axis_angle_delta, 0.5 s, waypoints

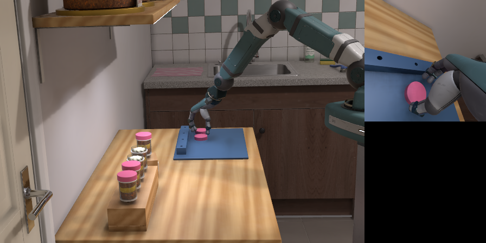R 325 -610 47, -1 1 -100, 38 -92 -1, 58, tips 15 10 124, 21 83 125, 4 83 125. Base. Camera 1238 1236 643, -40 -88 -26, -91 42 -3

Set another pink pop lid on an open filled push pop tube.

position: -0.2 -0.2 -0.4; rotation: -0.99 -0.13 -0.06 0.4; gripper: 5.8; thumb: 0.0 0.0 0.0; index: 0.0 0.0 0.0; middle: 0.0 0.0 0.0
base: 0.0 0.0 0.0
